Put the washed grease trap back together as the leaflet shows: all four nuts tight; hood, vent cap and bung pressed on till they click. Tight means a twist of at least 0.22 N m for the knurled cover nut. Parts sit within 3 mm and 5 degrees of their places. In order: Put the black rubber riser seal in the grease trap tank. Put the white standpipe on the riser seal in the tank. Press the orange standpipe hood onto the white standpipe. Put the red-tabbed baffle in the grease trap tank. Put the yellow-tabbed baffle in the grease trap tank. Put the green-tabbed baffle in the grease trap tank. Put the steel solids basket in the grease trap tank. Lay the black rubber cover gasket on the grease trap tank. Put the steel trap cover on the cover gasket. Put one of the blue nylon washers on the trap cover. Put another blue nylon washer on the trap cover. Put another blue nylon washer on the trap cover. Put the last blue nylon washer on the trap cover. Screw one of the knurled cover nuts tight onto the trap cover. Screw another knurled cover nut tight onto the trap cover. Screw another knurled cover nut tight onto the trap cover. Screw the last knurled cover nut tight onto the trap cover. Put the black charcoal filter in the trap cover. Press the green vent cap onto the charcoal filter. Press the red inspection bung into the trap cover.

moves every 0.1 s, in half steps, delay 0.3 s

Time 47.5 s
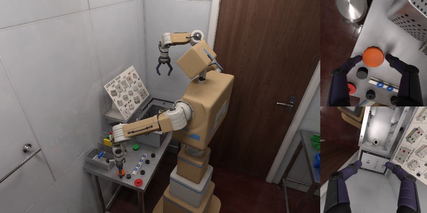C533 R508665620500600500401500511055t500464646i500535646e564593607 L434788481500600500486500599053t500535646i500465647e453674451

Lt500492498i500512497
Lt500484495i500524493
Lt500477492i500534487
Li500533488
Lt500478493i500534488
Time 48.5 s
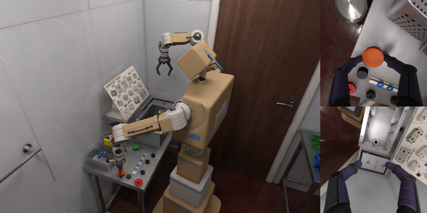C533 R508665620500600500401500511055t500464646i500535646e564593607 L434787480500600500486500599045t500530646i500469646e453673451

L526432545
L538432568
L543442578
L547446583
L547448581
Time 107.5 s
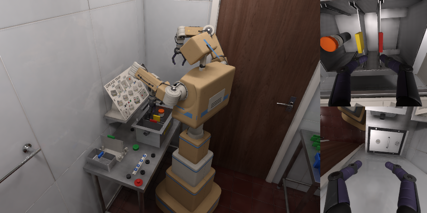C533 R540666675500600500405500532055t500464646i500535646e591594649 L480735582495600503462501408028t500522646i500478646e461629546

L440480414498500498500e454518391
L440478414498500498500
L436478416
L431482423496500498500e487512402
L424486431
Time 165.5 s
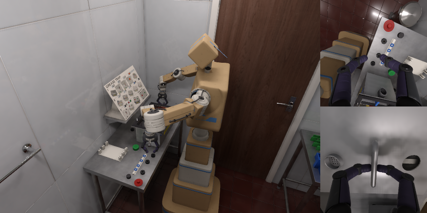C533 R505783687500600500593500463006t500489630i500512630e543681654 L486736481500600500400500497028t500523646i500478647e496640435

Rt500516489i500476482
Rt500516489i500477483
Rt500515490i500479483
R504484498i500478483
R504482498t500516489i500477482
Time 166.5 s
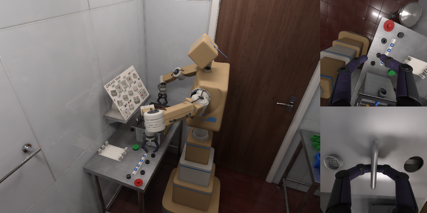C533 R506782687500600500593500463000t500494630i500504630e543680656 L486736481500600500400500497028t500523646i500478647e496640435

R506436499t500517486i500474478
R506426497500502500500
R506422497500504500500
R511420493498506500500
R513418491498508500500
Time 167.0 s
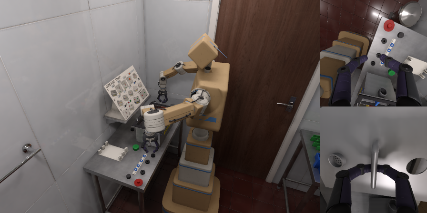C533 R506771687500600501592501462000t500495630i500505631e548668667 L486736481500600500400500497028t500523646i500478647e496640435

R515416485498508500500
R518418482498510498500
R522418476498512498500
R525420470500514498500
R527422464500516500500t500518486
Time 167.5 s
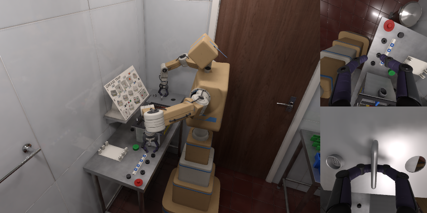C533 R509753685500600500590501455000t500494630i500505631e556655676 L486736481500600500400500497028t500523646i500478647e496640435

R530422461498518500500e527464513 Le498500504
R530428457498522498500e521454510
R528436454498524498500i500473477e514450503
R529446450498526498500t500518485e510460501
R529458450498528498500e506468499
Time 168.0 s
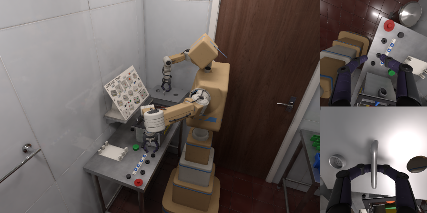C533 R516735677499600501582501442000t500495631i500505631e566645682 L486735481500600500400500497028t500523646i500478647e496640435

R525468450500532498500e498474496
R525476446500534498500e498482498
R521484444498534500500e491486493
R517488441498536500500e485482491
R512486439498536500500e475484486
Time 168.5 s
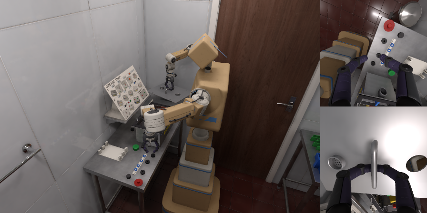C533 R523727665500600501563501423000t500495631i500505631e569638682 L486736481500600500400500497028t500523646i500478647e496640435

R504482434498536500500e467490483
R497480429498538500500e456490476
R491476425498538500500e447486467
R483470422500536500500e442470458
R478468418500536500500e437464448
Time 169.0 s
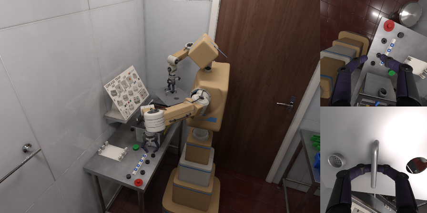C533 R524725649500600500535500406000t500495631i500505631e563635679 L486736481500600500400500497028t500523646i500478647e496640435

R474468417498536500500e439470444
R470470417498534500500e441480444
R469474421498532500500e445484443
R471480423498530500500e447490439
R473484427498528500500e451498439
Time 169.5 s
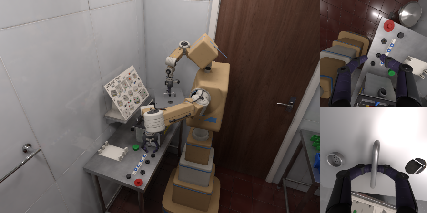C533 R518720628500600501504501400000t500495631i500505631e547628667 L486736481500600500400500497028t500523646i500478647e496640435

R472490431500524502500e455502442
R474494435500522502500e461504444
R473498439498520502500e465508445
R475502443498516500500e469510447
R476504452500514502500e473510449
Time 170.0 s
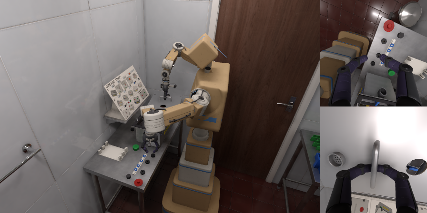C533 R509719607501600501478501403000t500495631i500505631e534628651 L486736481500600500400500497028t500523646i500478647e496640435

R476506458500512502500e476510452
R477506464500510502500e482512460
R477506472500508502500e485512464
R476508476498506502500e487512467
R477508484498504502500e489512471
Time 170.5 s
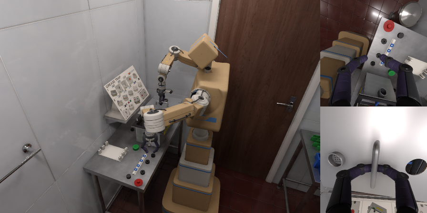C533 R503723596501600500467501406000t500495631i500505631e527631638 L486736481500600500400500497028t500523646i500478647e496640435

R479508488500504502500e490512475
R481506490e492510477
R485504493500502500500e494508479
R488500495e496506484
R492498497e497502488
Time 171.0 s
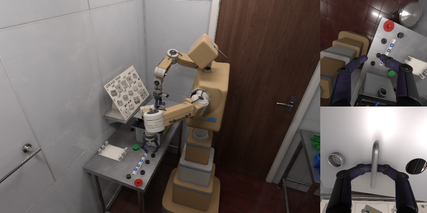C533 R496727591501600500463500407000t500495631i500505631e524635631 L486736481500600500400500497028t500523646i500478647e496640435

R496496498e497502488
Re499500494
R502492500
hold
hold
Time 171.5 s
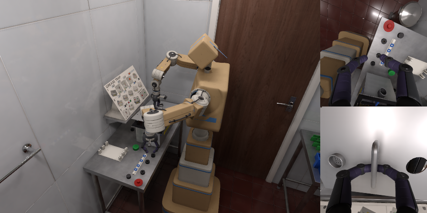C533 R493729590501600500463501407000t500495631i500505631e523637628 L486736481500600500400500497028t500523646i500478647e496640435

hold
hold
hold
hold
hold
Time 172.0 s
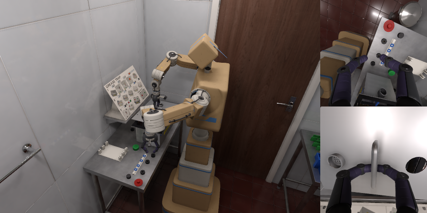C533 R493729590501600500463500407000t500495631i500505631e523637628 L486736481500600500400500497028t500523646i500478647e496640435

hold
R502492504
R498494504
R497498506
R500498504
